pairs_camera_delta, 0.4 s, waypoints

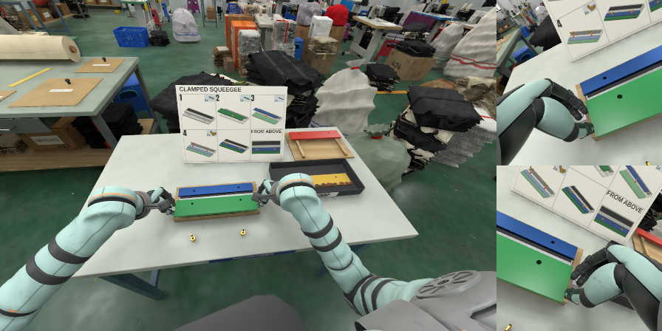R 36 112 576, -37 68 63, 6 -66 75, 14, tips 12 26 105, 18 53 105, 3 53 105. L -230 128 544, 29 64 72, 31 64 -70, 14, tips 12 -26 105, 18 -53 105, 4 -53 105. Base. Camera 564, 4 -68 -73

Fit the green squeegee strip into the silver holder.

R: position x=-2 y=+4 z=+3 rotation rx=+0.0 ry=-0.4 rz=+0.2 grip=-1 thumb thumb_x=+6 thumb_y=+0 thumb_z=+0 index index_x=+0 index_y=-2 index_z=-1 middle middle_x=+0 middle_y=+0 middle_z=+0 | L: position x=+3 y=+4 z=+3 rotation rx=+0.0 ry=+0.5 rz=-0.1 grip=-1 thumb thumb_x=+5 thumb_y=+0 thumb_z=-1 index index_x=+0 index_y=+1 index_z=-1 | base forward=+0 left=+0 turn_left=+0.0
